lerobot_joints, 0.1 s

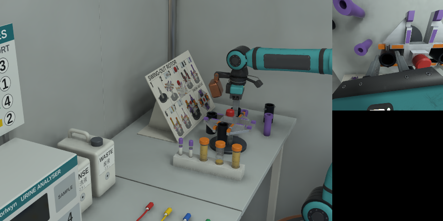R joints -1 -19 117 0 82 -17, 456 6 964, 0 0 -100, -31 95 0, 41. Camera -252 1646 1730, 49 -77 -40, -84 -54 1
{"j1.pos": -0.8, "j2.pos": -19.4, "j3.pos": 117.0, "j4.pos": 0.1, "j5.pos": 82.4, "j6.pos": -17.5, "grip.pos": 37}

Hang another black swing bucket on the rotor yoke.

{"j1.pos": -0.8, "j2.pos": -19.4, "j3.pos": 117.7, "j4.pos": 0.1, "j5.pos": 81.7, "j6.pos": -17.5, "grip.pos": 30}
